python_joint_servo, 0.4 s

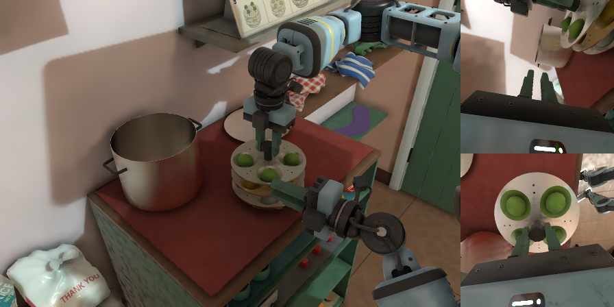R joints 106 47 -95 105 86 -83 168, 475 -228 150, 0 0 -100, -95 33 0, 30. L joints 16 2 -54 119 -59 -44 -41, 414 -59 181, 95 -31 -1, -1 1 -100, 16. Torso joints 469. Base. Camera 304 495 699, 28 -75 -60, -95 -32 -4
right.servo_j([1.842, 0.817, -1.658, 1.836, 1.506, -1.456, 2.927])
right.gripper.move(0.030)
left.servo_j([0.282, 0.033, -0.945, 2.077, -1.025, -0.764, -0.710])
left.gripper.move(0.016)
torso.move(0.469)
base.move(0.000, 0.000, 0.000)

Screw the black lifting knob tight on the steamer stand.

right.servo_j([1.843, 0.818, -1.657, 1.837, 1.508, -1.458, 2.927])
right.gripper.move(0.045)
